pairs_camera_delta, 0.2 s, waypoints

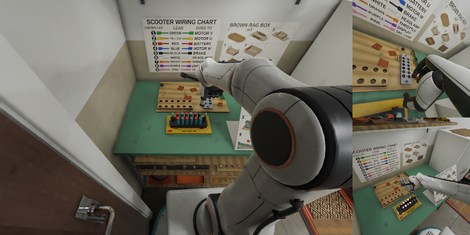R 168 -96 794, -1 65 76, 50 -66 56, 34, tips 22 25 170, 24 99 157, 9 62 106, -14 57 94, -31 55 85. Base. Camera 635, 0 -66 -75

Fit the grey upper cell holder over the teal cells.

position x=+10 y=-15 z=+26 rotation rx=+1.0 ry=+4.6 rz=+4.5 grip=-8 thumb thumb_x=+1 thumb_y=+5 thumb_z=-14 index index_x=+1 index_y=-7 index_z=+0 middle middle_x=+0 middle_y=+0 middle_z=+0 ring ring_x=+0 ring_y=+0 ring_z=-1 little little_x=+0 little_y=+0 little_z=+0 | base forward=+0 left=+0 turn_left=+0.0
